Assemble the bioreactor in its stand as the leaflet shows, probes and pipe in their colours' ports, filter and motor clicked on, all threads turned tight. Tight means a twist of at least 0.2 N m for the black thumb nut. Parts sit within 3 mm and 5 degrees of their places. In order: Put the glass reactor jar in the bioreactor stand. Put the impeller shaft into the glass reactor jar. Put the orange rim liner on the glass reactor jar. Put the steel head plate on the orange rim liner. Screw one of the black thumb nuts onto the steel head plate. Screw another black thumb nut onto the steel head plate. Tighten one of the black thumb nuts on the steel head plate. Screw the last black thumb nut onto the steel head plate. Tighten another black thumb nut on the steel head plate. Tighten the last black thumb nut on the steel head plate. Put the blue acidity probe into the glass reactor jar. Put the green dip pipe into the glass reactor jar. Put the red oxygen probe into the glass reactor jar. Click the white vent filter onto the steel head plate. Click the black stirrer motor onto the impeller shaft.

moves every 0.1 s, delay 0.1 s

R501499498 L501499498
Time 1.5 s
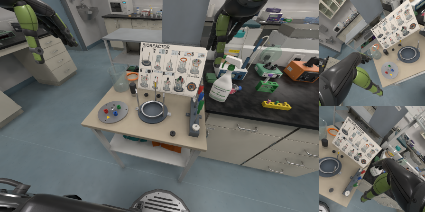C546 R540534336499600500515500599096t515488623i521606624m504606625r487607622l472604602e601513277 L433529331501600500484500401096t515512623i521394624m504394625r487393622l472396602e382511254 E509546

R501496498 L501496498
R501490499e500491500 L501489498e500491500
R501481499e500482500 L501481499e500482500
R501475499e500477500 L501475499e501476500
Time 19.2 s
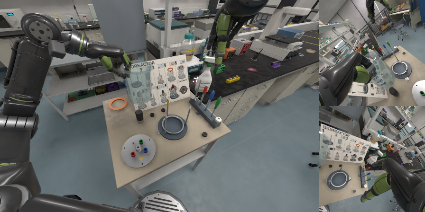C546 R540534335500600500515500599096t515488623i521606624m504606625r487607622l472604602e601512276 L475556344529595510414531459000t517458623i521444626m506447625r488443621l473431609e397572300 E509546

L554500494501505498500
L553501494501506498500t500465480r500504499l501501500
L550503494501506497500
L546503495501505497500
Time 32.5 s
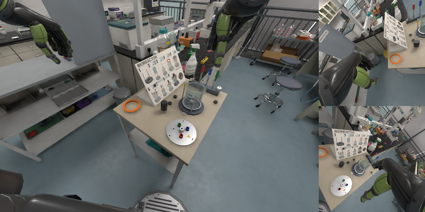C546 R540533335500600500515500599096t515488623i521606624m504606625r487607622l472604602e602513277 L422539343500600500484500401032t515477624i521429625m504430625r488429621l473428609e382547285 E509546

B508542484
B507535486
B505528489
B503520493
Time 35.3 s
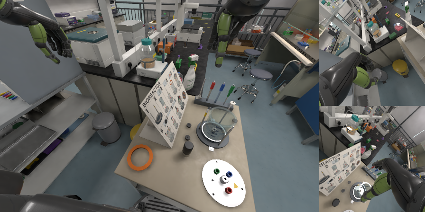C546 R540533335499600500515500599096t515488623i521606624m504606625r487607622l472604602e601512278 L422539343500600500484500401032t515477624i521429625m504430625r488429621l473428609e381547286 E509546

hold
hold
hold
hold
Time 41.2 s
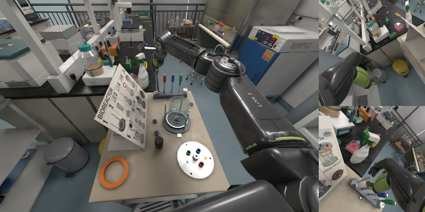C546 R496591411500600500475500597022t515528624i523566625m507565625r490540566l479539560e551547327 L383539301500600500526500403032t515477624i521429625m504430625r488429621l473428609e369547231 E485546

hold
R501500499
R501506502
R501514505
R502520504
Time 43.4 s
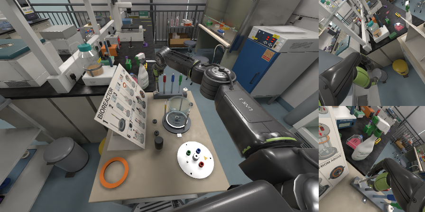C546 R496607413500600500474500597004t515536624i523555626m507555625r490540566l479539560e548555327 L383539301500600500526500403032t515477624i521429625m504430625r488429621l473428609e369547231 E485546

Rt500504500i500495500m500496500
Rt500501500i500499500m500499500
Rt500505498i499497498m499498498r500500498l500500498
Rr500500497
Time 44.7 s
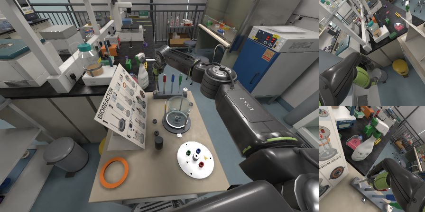C546 R496603413500600500475500597000t515538624i524551625m506551625r491541559l479540554e549552327 L383539301500600500526500403032t515477624i521429625m504430625r488429621l473428609e369547231 E485546

R503468488500503500500
R503468476500506500500
R504467467500508500500
R504466464500509500500
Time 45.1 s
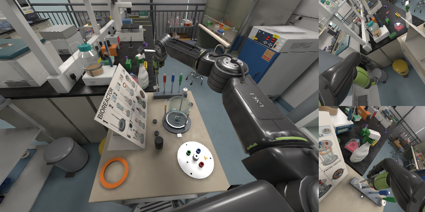C546 R497590406500600500480500598000t515538624i524551625m506551625r491541559l479541554e558544327 L383539301500600500526500403032t515477624i521429625m504430625r488429621l473428609e370547231 E485546

R503466463500510500500e517477495
R503466463500510500500e512477495
R503466464499509500500e509477494
R503467464499509500500
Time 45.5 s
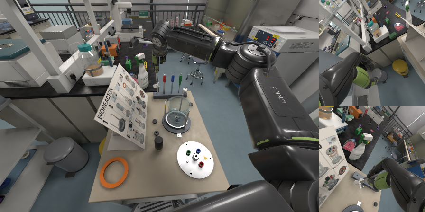C546 R497575391500600501495499600000t515538624i524551625m506551625r491541559l479541554e566534324 L383539301500600500526500403032t515477624i521429625m504430625r488429621l473428609e369547231 E485546

R505467464499510500500
R509469463499510500500
R517474463499510499500
R527481465499510499500e520487490
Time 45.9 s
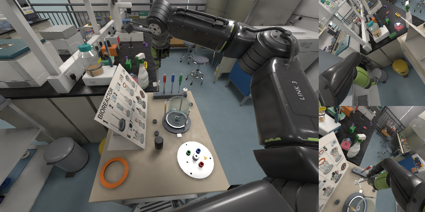C546 R500562376499600501509499600000t515538624i524551625m506551625r491541559l479541554e571527321 L383539301500600500526500403032t515477624i521429625m504430625r488429621l473428609e370547231 E485546

R535489468499510500500e527491489
R540495471499510500500
R542498474499510500500
R542500475499510500500
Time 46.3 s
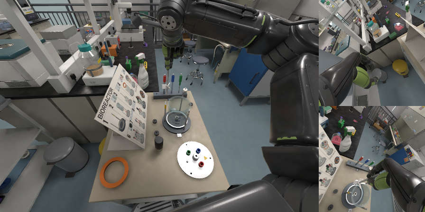C546 R514558363500600501524499597000t515538624i524551625m506551625r491541559l479541554e584525316 L383539301500600500526500403032t515477624i521429625m504430625r488429621l473428609e369547231 E485546

R536507478499508500500
R524518485499506499500
R512528492499504499500
R504533497e506512501
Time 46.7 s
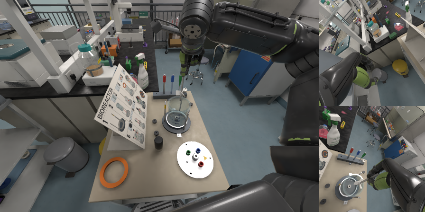C546 R527564355500600500534500594000t515538624i524551625m506551625r491541559l479541554e593530313 L382539301500600500526500403032t515477624i521429625m504430625r488429621l473428609e369547232 E485546

R501535499e504513502
R501535499e503515503 L501499499
R501535499e503515503
R501535499e502514503
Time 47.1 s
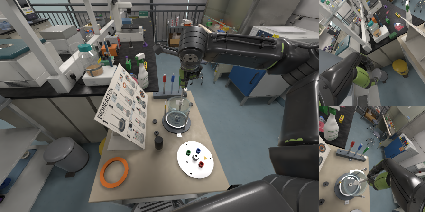C546 R527579355500600500535500594000t515538624i524551625m506551625r491541559l479541554e594535314 L382539301500600500526500403032t515477624i521429625m504430625r488429621l473428609e369547231 E485546

R501533499
R501528499
R501518499
R501507499
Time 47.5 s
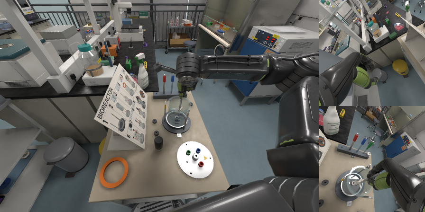C546 R527593355500600500535500594000t515538624i524551625m506551625r491541559l479541554e594541315 L383539301500600500526500403032t515477624i521429625m504430625r488429621l473428609e369547232 E485546

hold
hold
hold
hold
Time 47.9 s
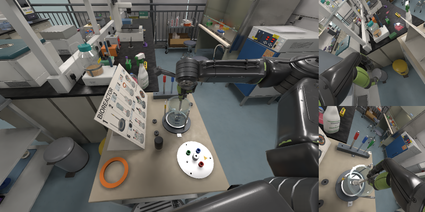C546 R527594355500600500535500594000t515538624i524551625m506551625r491541559l479541554e594541315 L383539301500600500526500403032t515477624i521429625m504430625r488429621l473428609e369547232 E485546

hold
hold
hold
hold
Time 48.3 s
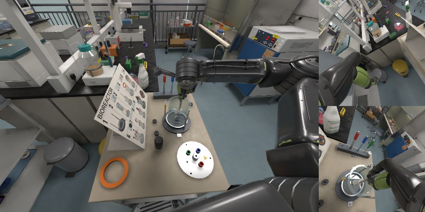C546 R527594355500600500535500594000t515538624i524551625m506551625r491541559l479541554e594541315 L382539301500600500526500403032t515477624i521429625m504430625r488429621l473428609e369547231 E485546

R500499500
hold
hold
hold
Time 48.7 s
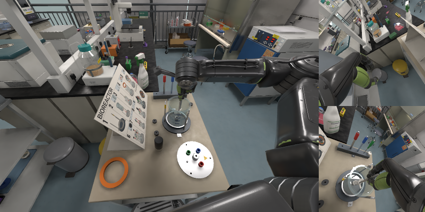C546 R527594355500600500535500594000t515538624i524551625m506551625r491541559l479541554e594541315 L382539301500600500526500403032t515477624i521429625m504430625r488429621l473428609e369547232 E485546

R500501502
R499503505
R499505506
R499505505
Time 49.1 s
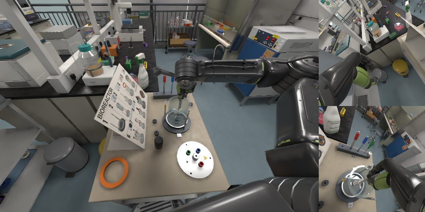C546 R527595357500600500535500594000t515538624i524551625m506551625r491541559l479541554e593542316 L382539301500600500526500403032t515477624i521429625m504430625r488429621l473428609e369547232 E485546

R500505502
R501504500
R501502499
hold
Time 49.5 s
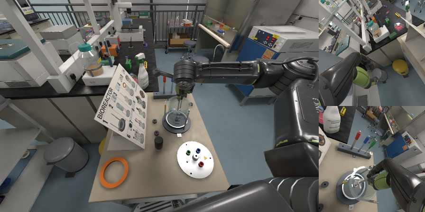C546 R526598358500600500535500594000t515538624i524551625m506551625r491541559l479541554e593543316 L383539301500600500526500403032t515477624i521429625m504430625r488429621l473428609e369547231 E485546

hold
R500502498501500500500
R500505497502500500500
R500507496502500500500
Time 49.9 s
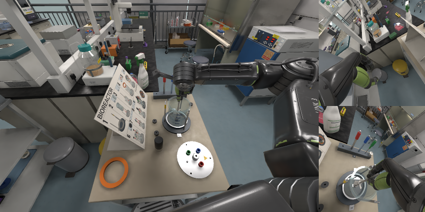C546 R526599358501600501535499594000t515538624i524551625m506551625r491541559l479541554e593543317 L382539301500600500526500403032t515477624i521429625m504430625r488429621l473428609e369547231 E485546

R500507496502500499500
R500507496502500499500
R500507497502500499500
R500507498
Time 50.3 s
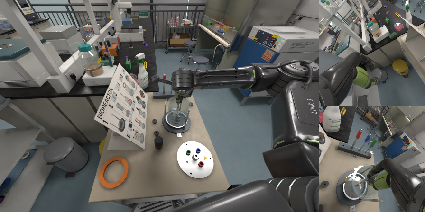C546 R526602356502600504535495594000t515538624i524551625m506551625r491541559l479541554e592545317 L382539301500600500526500403032t515477624i521429625m504430625r488429621l473428609e369547232 E485546

R500506498
R501504499
hold
hold
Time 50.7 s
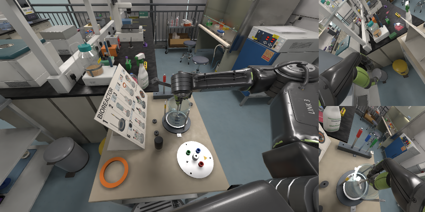C546 R525604357502600504535495594000t515539624i523551625m506551624r491541559l479541554e591546318 L382539301500600500526500403032t515477624i521429625m504430625r488429621l473428609e369547232 E485546

hold
Rt501504499r499501500
Rt500501499i500501500m500501500r499501501l500500501
Rt500495500i501508501m500508501r500500502l500500502
Rt500491501i501510500m500512501r500498504l501498504
R500500499t500491501i502514501m501512501r500498504
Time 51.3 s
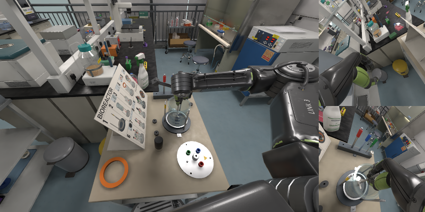C546 R526604356502600504535495594004t515537624i524555626m506556625r490541561l479540555e591546318 L382539301500600500526500403032t515477624i521429625m504430625r488429621l473428609e369547232 E485546

Ri500508500l500499503
Rt500498500r500500502
hold
Ri499499500r500501501l500500501
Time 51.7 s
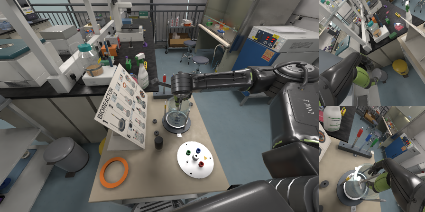C546 R525604356502600504535495594020t515529625i524565626m507565625r490539565l478539559e591546317 L383539301500600500526500403032t515477624i521429625m504430625r488429621l473428609e369547232 E485546

Rm500499500r500501501
hold
hold
R501486499t500492500i500508500m500508500e499489499
R502473499
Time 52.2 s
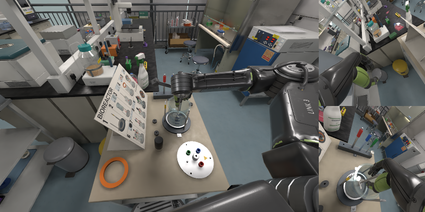C546 R525604356502600504535495594020t515529625i523564626m507564625r490540566l478539560e592544317 L382539301500600500526500403032t515477624i521429625m504430625r488429621l473428609e369547231 E485546

R501466498
R499467495
R493472483500501500500
R486480469500502500500e486485504
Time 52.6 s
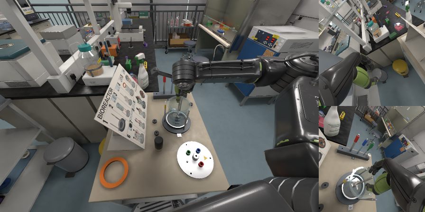C546 R525590355502600504535495594035t515522625i523572626m507572626r490540566l478539560e591538317 L382539301500600500526500403032t515477624i521429625m504430625r488429621l473428609e369547231 E485546

R482485461500503500500e479475504
R481488459500504500500e473463501
R479490459499504500500e468459499
R478492459499504500500e463456495
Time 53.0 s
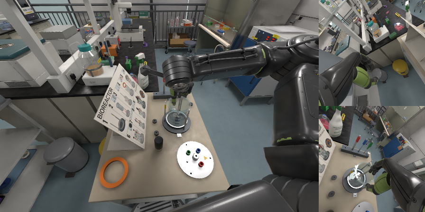C546 R517584338502600505539495592036t515521625i523572626m507572626r490540566l478539560e580524317 L382539301500600500526500403032t515477624i521429625m504430625r488429621l473428609e369547232 E485546

R477494459499504500500e459457492
R476496460499504500500e456466492
R474497462499503501500e454470489
R473498463499503501500e453477489
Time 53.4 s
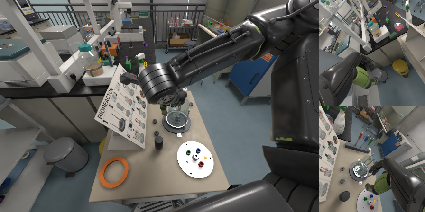C546 R506582321502600503545496589036t515521625i523572626m507572626r490540566l478539560e561508313 L383539301500600500526500403032t515477624i521429625m504430625r488429621l473428609e369547232 E485546

R473499463499504500500e453486491
R473501463499504500500
R472507466499503501500
R471515471499503501500
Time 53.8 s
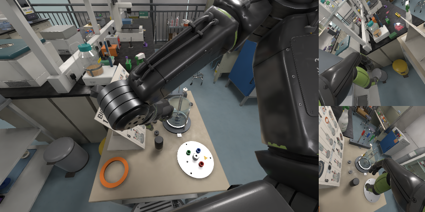C546 R494582305502600503550497587036t515521625i523572626m507572626r490540566l478539560e541504309 L383539301500600500526500403032t515477624i521429625m504430625r488429621l473428609e370547232 E485546

R472525479499504501500e454527507
R474533487499504501500e459548518
R476538494499504501500e466560520
R478540497500503501500e472563516
